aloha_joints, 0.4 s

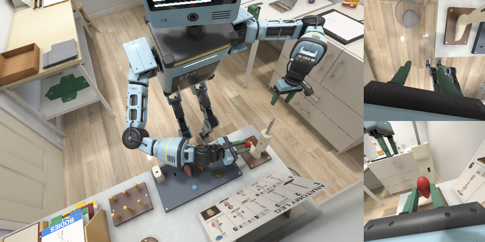R joints 81 31 -66 91 -61 36 -63, 539 30 129, 9 96 -26, 100 -10 0, 28. L joints 118 65 -84 121 -83 90 44, 431 282 182, 0 -11 -99, -21 -97 11, 62. Torso joints 393. Base. Camera 815 -303 907, -56 14 -82, 39 91 -11
[2.065, 1.134, -1.467, 2.103, -1.450, 1.571, 0.764, 0.56, 1.411, 0.540, -1.155, 1.590, -1.071, 0.632, -1.099, 0.25, 0.393, 0.000, 0.000, 0.000]

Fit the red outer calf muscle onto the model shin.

[2.065, 1.129, -1.468, 2.098, -1.448, 1.576, 0.761, 0.56, 1.430, 0.509, -1.154, 1.549, -1.071, 0.644, -1.096, 0.00, 0.393, 0.000, 0.000, 0.000]
